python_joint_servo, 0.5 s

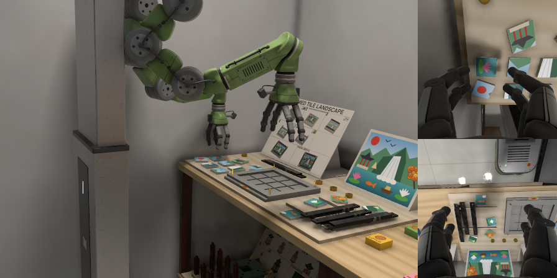R joints 28 -42 81 79 106 163 -12, 351 -341 277, 0 0 -100, 0 100 0, 126, tips 18 -74 147, 18 74 147, -18 74 147, -18 -74 147. L joints 14 -2 30 66 142 116 -143, 479 296 84, -1 -1 -100, -1 -100 1, 67, tips 18 44 147, 18 -39 147, -18 -39 147, -18 39 147. Torso joints 846. Base. Camera -511 -1508 581, 45 86 -22, 89 -46 3
right.servo_j([0.490, -0.741, 1.411, 1.387, 1.858, 2.850, -0.204])
right.gripper.move(0.126)
right.move_thumb(0.018, -0.074, 0.147)
right.move_index(0.018, 0.074, 0.147)
right.move_middle(-0.018, 0.074, 0.147)
right.move_ring(-0.018, -0.074, 0.147)
left.servo_j([0.247, -0.033, 0.516, 1.155, 2.479, 2.016, -2.495])
left.gripper.move(0.067)
left.move_thumb(0.018, 0.044, 0.147)
left.move_index(0.018, -0.039, 0.147)
left.move_middle(-0.018, -0.039, 0.147)
left.move_ring(-0.018, 0.039, 0.147)
torso.move(0.846)
base.move(0.000, 0.000, 0.000)

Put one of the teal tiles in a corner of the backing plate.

right.servo_j([0.489, -0.741, 1.412, 1.386, 1.856, 2.850, -0.203])
left.servo_j([0.254, -0.014, 0.487, 1.137, 2.502, 1.962, -2.475])
left.gripper.move(0.066)
left.move_thumb(0.018, 0.041, 0.147)
left.move_index(0.018, -0.041, 0.147)
left.move_middle(-0.018, -0.041, 0.147)
left.move_ring(-0.018, 0.041, 0.147)
